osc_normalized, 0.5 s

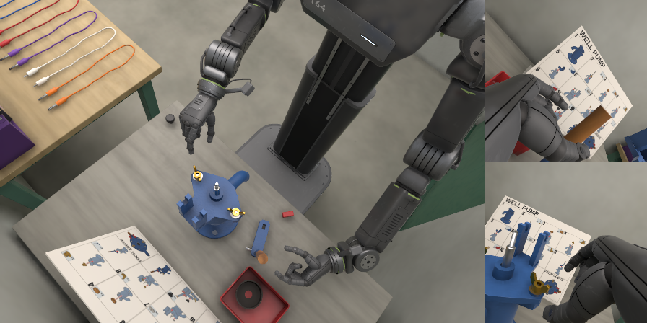R 401 -102 273, 35 37 -86, 93 -1 38, 33, tips 12 8 104, 12 70 105, 5 37 63, -9 34 55, -18 32 50. L 446 224 167, 35 -94 6, -93 -33 15, 33, tips 13 -8 105, 13 -70 106, 5 -37 62, -8 -34 56, -18 -33 50. Base. Camera 616 144 962, -34 -20 -92, -68 73 9

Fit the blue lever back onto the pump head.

[-0.001, -0.002, 0.000, 0.000, 0.000, 0.000, 0.18, 0.000, 0.000, 0.000, 0.000, 0.000, 0.000, 0.000, 0.000, 0.000, 0.000, 0.000, 0.000, 0.000, 0.000, 0.000, 0.003, 0.013, -0.074, -0.133, 0.059, 0.133, 0.18, 0.000, 0.000, 0.000, 0.000, 0.000, 0.000, 0.000, 0.000, 0.000, 0.000, 0.000, 0.000, 0.000, 0.000, 0.000, 0.000, 0.000, 0.000]
